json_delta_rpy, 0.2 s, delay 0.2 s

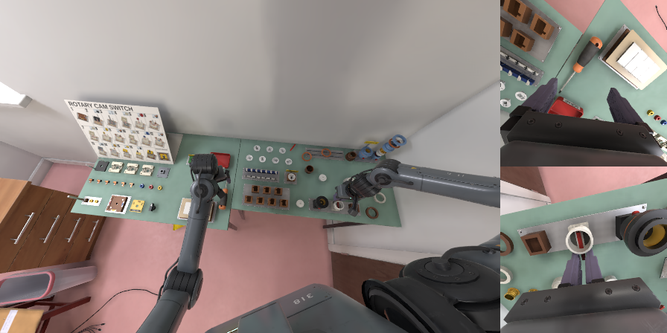R 235 -462 47, 0 0 -100, 43 90 0, 13. L 461 46 126, 0 0 -100, 0 100 0, 94. Base. Camera 215 -19 820, 37 -13 -92, -33 -94 0

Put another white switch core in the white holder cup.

{"right": {"position": {"x": 2.7, "y": -8.3, "z": -1.8}}}
